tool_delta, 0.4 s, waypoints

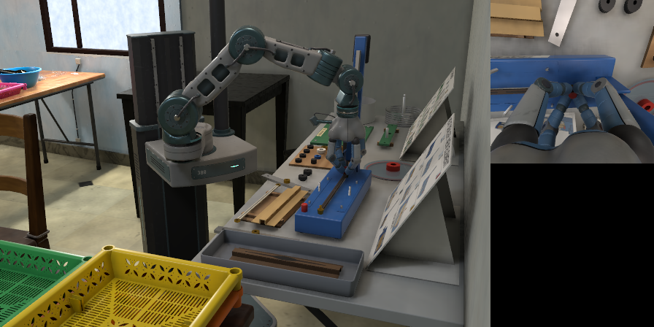R 280 527 1443, 3 100 6, 93 -5 37, 10, tips 0 -13 156, 14 0 157, 0 15 158, -14 0 158. Base. Camera 613, -1 33 94, 100 2 0

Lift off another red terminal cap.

R500500488500500500490t500518489i467501477m500464475r534501476 B500500500
